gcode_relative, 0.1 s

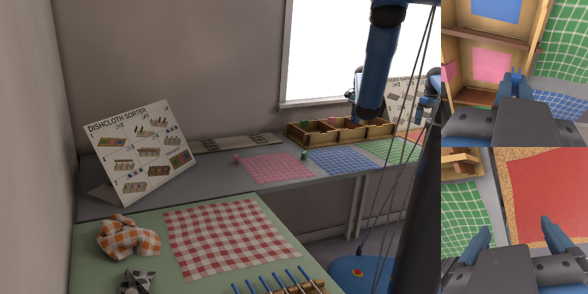R 465 -164 112, 0 0 -100, 50 -86 0, 93. L 455 166 113, 0 1 -100, -89 -46 0, 15. Base. Camera -1259 619 629, 92 12 -38, 13 -99 0

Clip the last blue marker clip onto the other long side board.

T2 G91 G1 X5.1 Y-18.1 Z0.3 A-0.2 B0.0 C-0.2 S0.1
